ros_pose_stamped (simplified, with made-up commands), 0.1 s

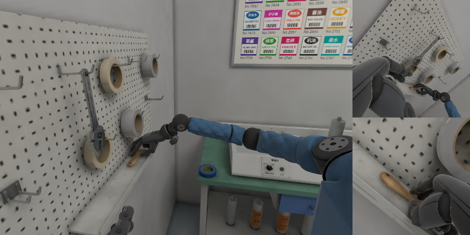R 640 -448 311, 27 -2 -96, 96 7 26, 24, tips 23 65 110, 29 105 124, 6 106 125, -12 33 67. L 389 102 542, -18 -98 -13, -98 18 -3, 96, tips 17 13 122, 29 -106 123, 6 -107 125, -18 -107 121. Camera 334 275 762, 22 -92 -33, -97 -23 -1
right_pose: {position: {x: 0.6402, y: -0.4483, z: 0.3112}, orientation: {x: 0.676, y: 0.725, z: 0.085, w: 0.104}}
right_gripper: {position: 0.0239}
right_thumb: {thumb_x: 0.0234, thumb_y: 0.0647, thumb_z: 0.1097}
right_index: {index_x: 0.0289, index_y: 0.1048, index_z: 0.1239}
right_middle: {middle_x: 0.0056, middle_y: 0.1056, middle_z: 0.1246}
right_ring: {ring_x: -0.0125, ring_y: 0.0334, ring_z: 0.0674}
left_pose: {position: {x: 0.3888, y: 0.1018, z: 0.5424}, orientation: {x: 0.471, y: -0.585, z: 0.432, w: 0.500}}
left_gripper: {position: 0.0960}
left_thumb: {thumb_x: 0.0168, thumb_y: 0.0126, thumb_z: 0.1220}
left_index: {index_x: 0.0291, index_y: -0.1059, index_z: 0.1235}
left_middle: {middle_x: 0.0056, middle_y: -0.1069, middle_z: 0.1246}
left_ring: {ring_x: -0.0180, ring_y: -0.1070, ring_z: 0.1210}

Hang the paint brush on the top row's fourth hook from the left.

right_pose: {position: {x: 0.6460, y: -0.4481, z: 0.3076}, orientation: {x: 0.675, y: 0.724, z: 0.091, w: 0.111}}
right_gripper: {position: 0.0237}
right_thumb: {thumb_x: 0.0233, thumb_y: 0.0649, thumb_z: 0.1097}
right_index: {index_x: 0.0295, index_y: 0.1064, index_z: 0.1233}
right_ring: {ring_x: -0.0122, ring_y: 0.0335, ring_z: 0.0674}
left_pose: {position: {x: 0.3891, y: 0.1019, z: 0.5422}, orientation: {x: 0.470, y: -0.585, z: 0.432, w: 0.500}}
